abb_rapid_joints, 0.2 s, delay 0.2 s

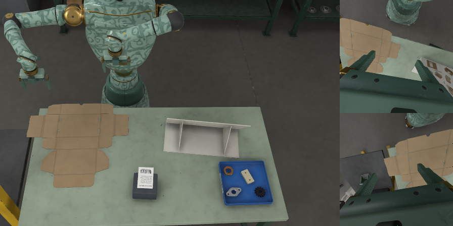R joints 35 87 -29 116 123 -112 64, 362 -443 242, 0 -1 -100, 0 100 -1, 110. L joints 131 6 -107 105 147 -85 113, 348 -27 348, 0 0 -100, 0 100 0, 110. Torso joints 370. Base. Camera 1576 33 1699, -57 11 -81, 9 99 7
T_ROB_R: MoveAbsJ [34.5,86.6,-28.8,116.4,123.4,-111.6,64.5], vmax, fine, tool0;
T_ROB_R: g_MoveTo 110.0;
T_ROB_L: MoveAbsJ [131.0,6.3,-106.8,105.4,147.2,-84.7,112.7], vmax, fine, tool0;
T_ROB_L: g_MoveTo 110.0;
Set_torso [370.1];
Set_base [0.0,0.0,0.0];

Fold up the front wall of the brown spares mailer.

T_ROB_R: MoveAbsJ [34.6,86.5,-28.8,116.5,123.5,-111.8,64.7], vmax, fine, tool0;
T_ROB_L: MoveAbsJ [131.0,6.4,-106.9,105.5,147.1,-84.7,112.7], vmax, fine, tool0;
Set_base [-14.0,-79.3,-0.4];
